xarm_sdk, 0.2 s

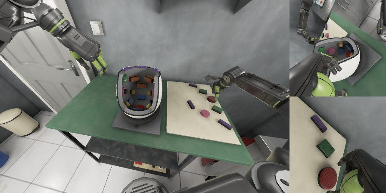R 468 -612 55, -16 -10 -98, 83 -55 -8, 45, tips 15 6 125, 15 88 125, 6 44 74, -10 40 66, -21 39 59. L 496 86 321, 42 2 -91, 45 86 22, 43, tips 15 -18 124, 24 -76 125, 6 -76 125, -10 -40 66, -21 -39 59. Base. Camera 104 -23 502, 71 -18 -68, -24 -97 0
right.set_servo_cartesian([467.9, -612.2, 54.7, -175.4, 9.7, 57.0])
right.set_gripper_position(397)
right.move_thumb(15.2, 6.0, 124.7)
right.move_index(14.6, 87.8, 125.3)
right.move_middle(6.0, 43.9, 74.3)
right.move_ring(-9.6, 40.4, 65.8)
right.move_little(-21.0, 39.4, 59.2)
left.set_servo_cartesian([495.5, 86.0, 321.4, 166.1, 20.6, 147.4])
left.set_gripper_position(384)
left.move_thumb(15.1, -18.0, 123.9)
left.move_index(23.7, -76.4, 125.2)
left.move_middle(6.3, -76.3, 125.4)
left.move_ring(-10.0, -40.2, 66.0)
left.move_little(-21.0, -38.6, 59.2)
base.move(0.0, 0.0, 0.0)

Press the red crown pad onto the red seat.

right.set_servo_cartesian([467.6, -611.1, 54.9, -175.4, 9.7, 57.0])
right.set_gripper_position(393)
right.move_thumb(15.1, 6.1, 124.8)
right.move_index(14.7, 88.0, 125.3)
right.move_middle(6.0, 43.9, 74.4)
right.move_ring(-9.6, 40.4, 65.9)
right.move_little(-20.8, 39.4, 59.2)
left.set_servo_cartesian([495.4, 86.0, 321.4, 166.1, 20.6, 147.4])
left.set_gripper_position(386)
left.move_thumb(15.1, -18.5, 124.0)
left.move_index(23.0, -75.6, 125.7)
left.move_middle(6.3, -76.4, 125.5)
left.move_ring(-10.0, -40.1, 65.2)
left.move_little(-20.8, -38.9, 58.5)
base.move(-0.1, -0.1, 0.0)
